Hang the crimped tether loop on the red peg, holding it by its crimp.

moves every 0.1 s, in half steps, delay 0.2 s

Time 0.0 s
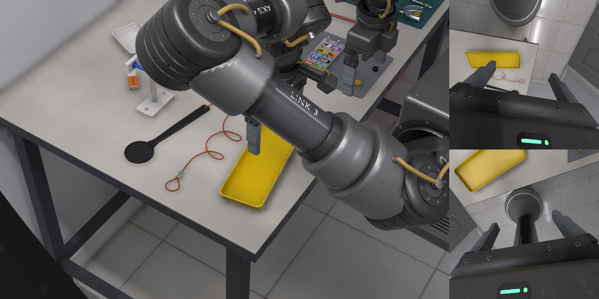C547 R563738521500600500560500580110e578658579 L519733478500600500440500420110e486643428

hold
L497502503500490500500
L491508506500476500496
L482514511500454500500
L475522517500432500493
L470526520500416500500e489518515
L467528523500408500492e490518517
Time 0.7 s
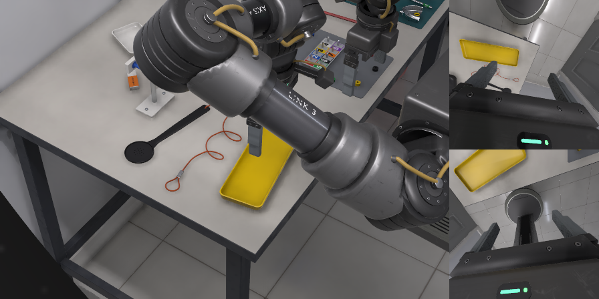C547 R564738521500600500560500580110e578658579 L516735480500600500460500408100e485645429

L465528524500406500500e488520516
L467528523501406502493
L466528521501406502500
L466530521501406502493
L465530524500406500500
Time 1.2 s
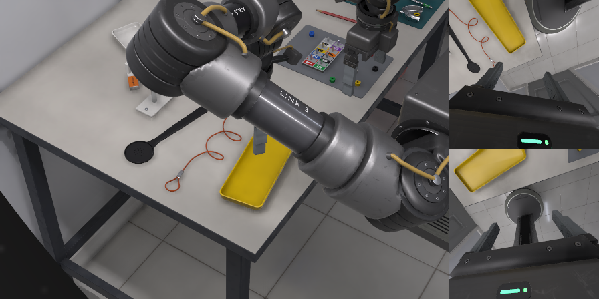C547 R563738521500600500560500580110e578658579 L508743486500600500542500409084e482650433

L467528523500408500493e489524515
L466530521501406502500e491522515
L467530523501406502492e489526515
L467530523501406502500e488530516
L466528521501406502493e488530516
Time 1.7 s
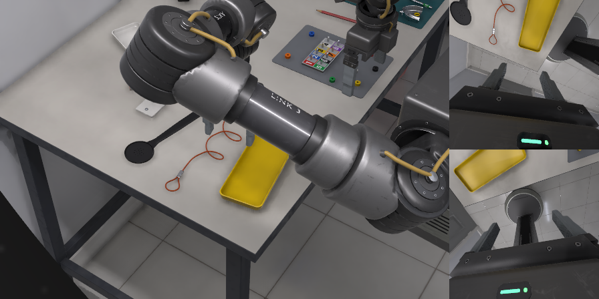C547 R563738521500600500560500580110e578658579 L498751492500600500596500472064e479658438

L466530521501404502500e487532512
L467530523502404499493e489534515
L467530523500406500500e491530515
L469530523501406502492
L469532523501406502500
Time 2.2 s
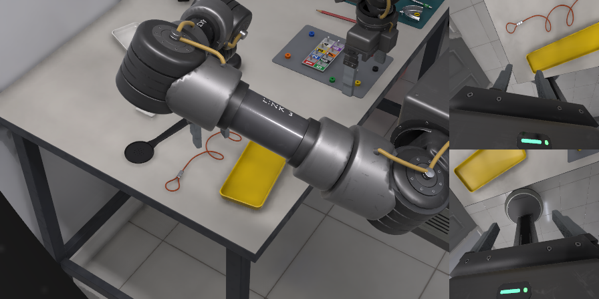C547 R563738521500600500560500580110e578658579 L490759498500600500584500555048e476666442

L468532521500408500500
L468532521500406500500
L470534520501406502500
L470536520501406502500e496534518
L472536520501408502500e501520518
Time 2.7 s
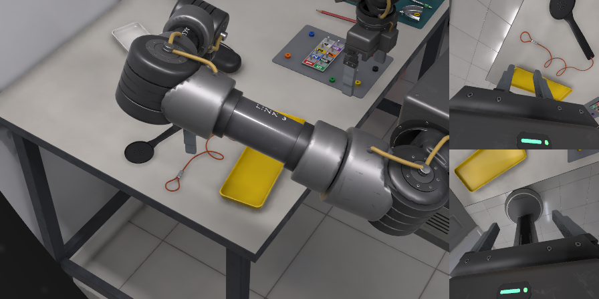C547 R563738521500600500560500580110e578658579 L481767503500600500513500599040e474676446

L474538519500406500500e501522518
L477538516500406500500e498534515
L480542511500408500500e498540515
L486544510501412502500
L491540506501432502500
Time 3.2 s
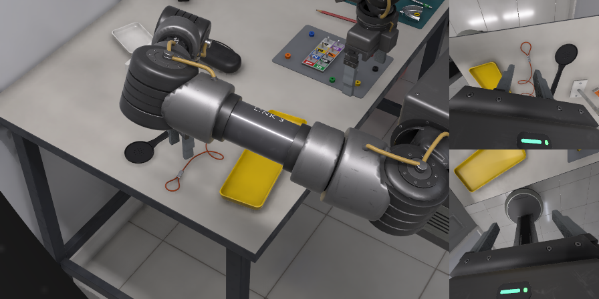C547 R564738521500600500560500580110e578658579 L474777508501600500434501575040e473684451

L497534503500460500500
L498522501500484500500
hold
L500502500
hold
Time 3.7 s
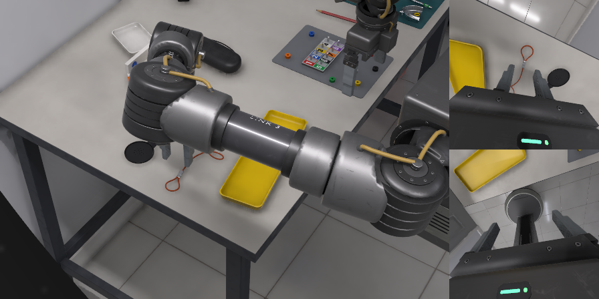C547 R563738521500600500560500580110e578658579 L473786509500600500409500541040e473693453

hold
L502514506500500500493
L503530510500500500490
L504546509
L502552506502502501500
L501548502
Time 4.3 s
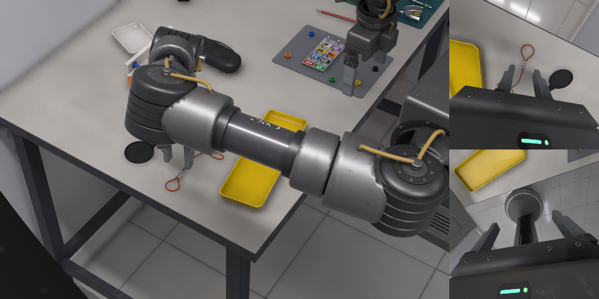C547 R563738521500600500560500580110e578658579 L473790511500600500409500541031e473695455

L500534500
L502516499500500500500
hold
hold
L500500500500500500470
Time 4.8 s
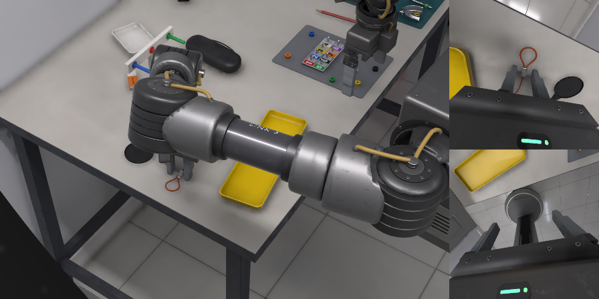C547 R563738521500600500560500580110e578658579 L473799511500600500409500542030e473702456

hold
L500500500
hold
hold
hold
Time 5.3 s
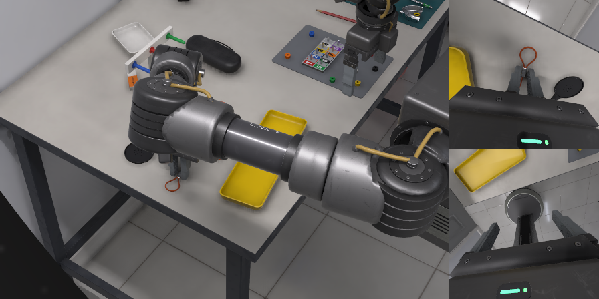C547 R563738521500600500560500580110e578658579 L473799511500600500409500542009e474703456

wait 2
L500486500499504504500
L501472502498510509500
L501460504496520516500
L502456508492530523500
L505450513491538529500e526444543
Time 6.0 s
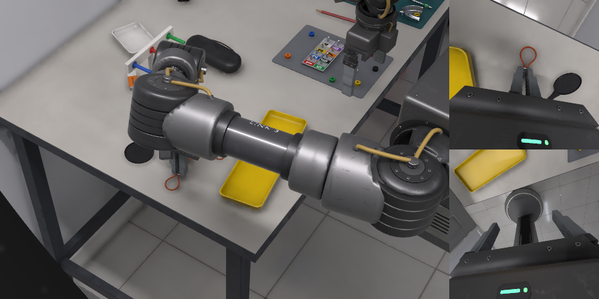C547 R563738521500600500560500580110e578658579 L473796511497600500411497545008e474700457

L507450519490540532500e531444548
L509454527490540532500
L511458532490540532500
L512462538492540531500e546462558
L513466540492540531500e556456562
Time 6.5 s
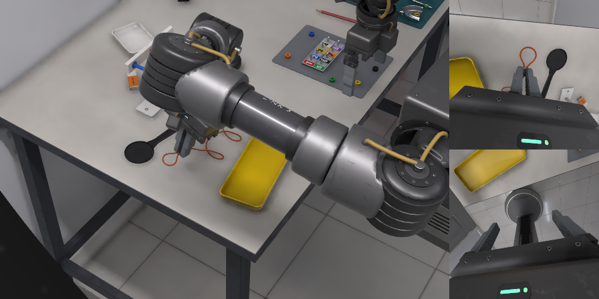C547 R564738521500600500560500580110e578658579 L474784515472596498433482572008e480688467

L513470542492540531500e559462561
L514472544492540531500
L514474546492540531500
L513474548490540532500
L511476549490540532500
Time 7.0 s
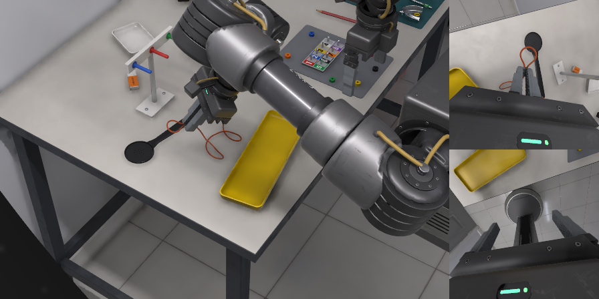C547 R564738521500600500560500580110e578658579 L478776526446584506469474592008e494679481

L511480549492540531500
L509480549492540533500
L507480550492540533500
L503480551492540531500
L497484550492540531500e507516511
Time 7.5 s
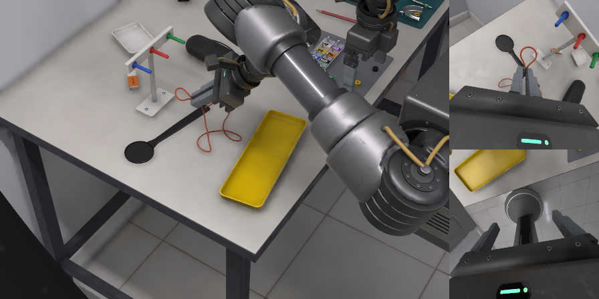C547 R563738521500600500560500580110e578658579 L481770539429567522511480597008e506678492

L487488547493538529500e480530495
L479492539493536527500e462534483
L476496527495528520500e464526481
L481498515497518513500e471518483
L491500506500510506500
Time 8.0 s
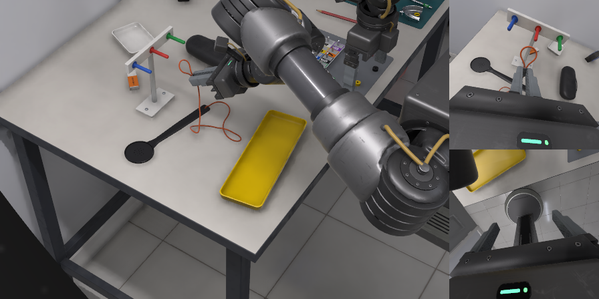C547 R564738521500600500560500580110e578658579 L479766552425550544548496588008e506683494

hold
hold
L500500500500500500500
hold
hold
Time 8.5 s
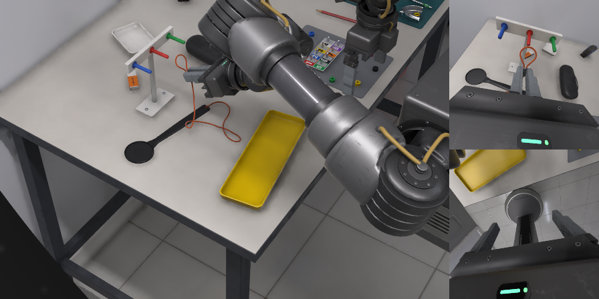C547 R564738521500600500560500580110e578658579 L477766554426546550556500583008e502685491

hold
hold
hold
hold
L489502507503500505500e493516498
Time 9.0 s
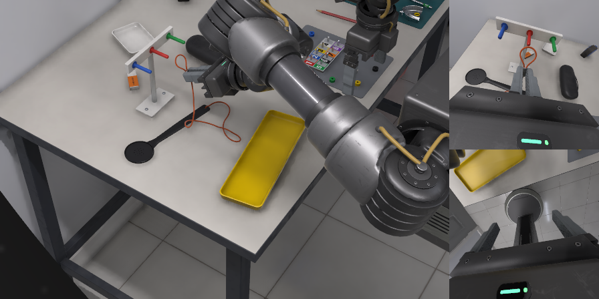C547 R563738521500600500560500580110e578658579 L477766554426546550556500583008e502685491

L477504514506500509500e481536492
L468506519507500513500e479544489
L464506520508500514500e480544489
L466504521510500514500e483542490
L468504521510500514500e487538489
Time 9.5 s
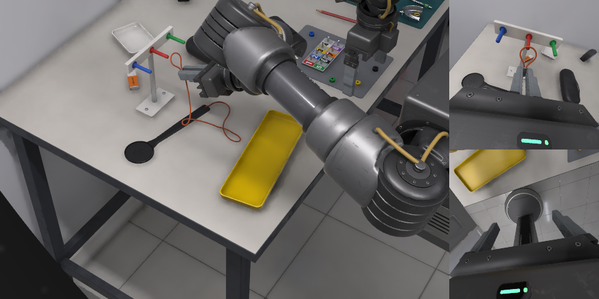C547 R564738521500600500560500580110e578658579 L473766556424540551555500583008e500690490

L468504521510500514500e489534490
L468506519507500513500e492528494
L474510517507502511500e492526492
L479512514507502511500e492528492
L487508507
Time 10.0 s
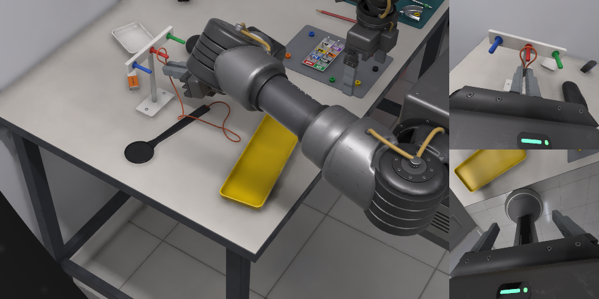C547 R563738521500600500560500580110e578658579 L464768562419526553555500584008e496700488

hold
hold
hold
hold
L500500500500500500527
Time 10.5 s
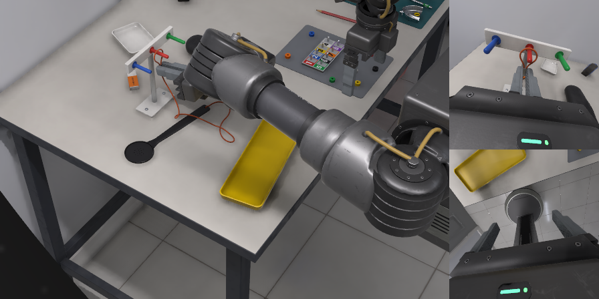C547 R563738521500600500560500580110e578658579 L461770564419521554555500583008e496704487

hold
hold
hold
hold
hold
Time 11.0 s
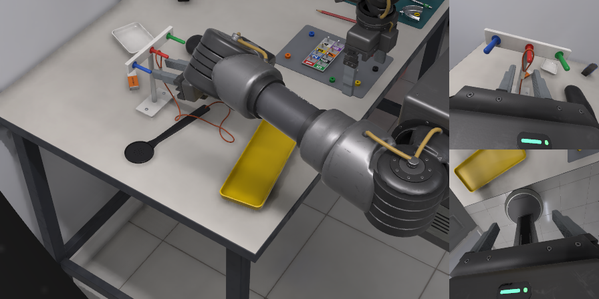C547 R563738521500600500560500580110e578658579 L461770564419521554555500583035e496704487

L507500494499500498500
L521498486497500495500
L539492473493500489500
L558482462490500484500
L560474461490500484500e490514484
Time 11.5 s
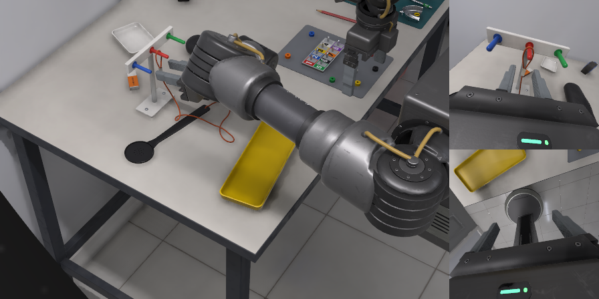C547 R563738521500600500560500580110e578658579 L464769562419524554555500583035e494704486

L556474475492502486500e515470519
L542476481493500489500e557402553
L531474477492496492500e563390550
L524474475492496492500e544418528
L523480477494498491500e531444515
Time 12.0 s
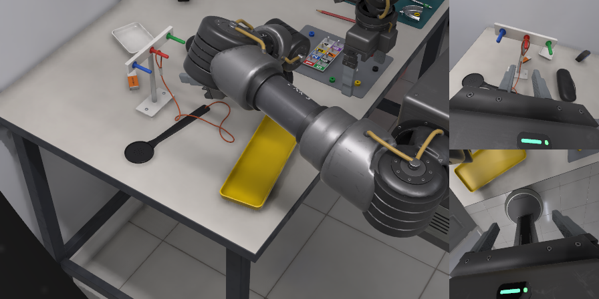C547 R563738520500600500560500580110e578658579 L477764554424538553557500582035e496697487

L513488486497498495500e521464509
hold
hold
L500500500
hold
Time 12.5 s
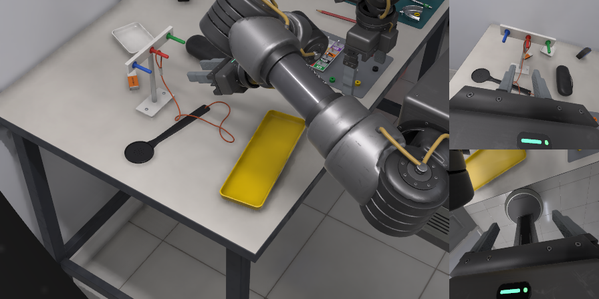C547 R563738520500600500560500580110e578658579 L481760550425543550555500583035e503684491

hold
hold
hold
hold
hold
hold
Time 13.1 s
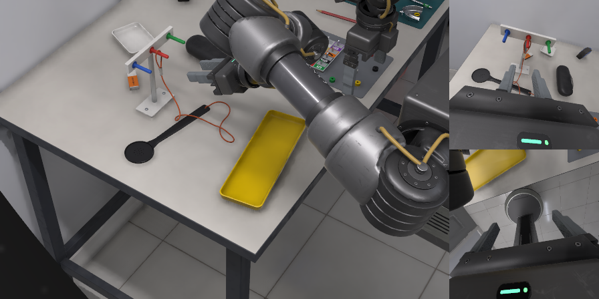C547 R563738521500600500560500580110e578658579 L481760550425543550555500583035e503684491

hold
hold
hold
hold
hold
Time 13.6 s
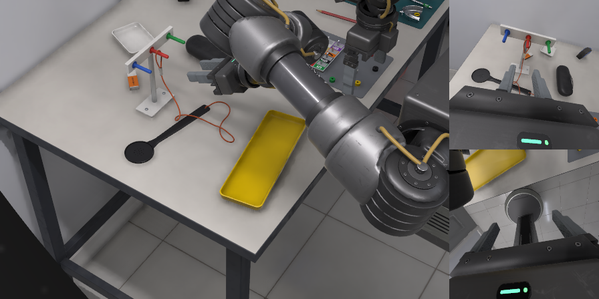C547 R563738521500600500560500580110e578658579 L481760550425543550555500583035e503684491

hold
hold
hold
hold
hold
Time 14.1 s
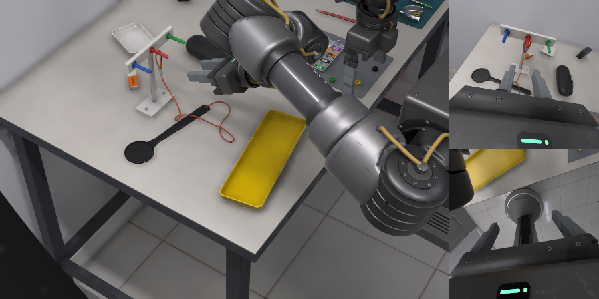C547 R563738521500600500560500580110e578658579 L481760550425543550555500583035e503684491

done
